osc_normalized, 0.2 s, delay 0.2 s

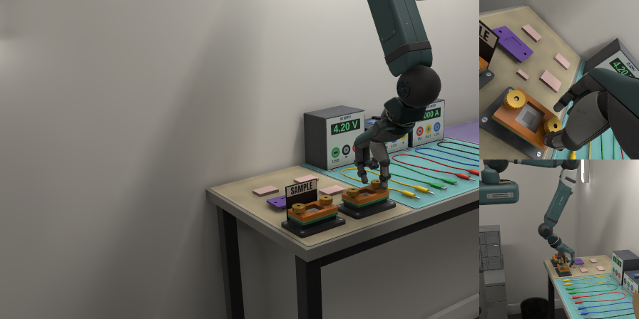R 389 -32 53, -1 0 -100, 99 -13 -1, 22, tips 8 18 124, 15 68 126, 7 43 74. Camera -325 758 430, 80 -52 -29, -56 -82 -8

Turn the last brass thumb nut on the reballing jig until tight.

[-0.143, 0.026, 0.007, 0.010, 0.002, 0.010, 0.72, -0.013, 0.001, -0.004, 0.000, 0.000, 0.000, 0.000, 0.000, 0.000]
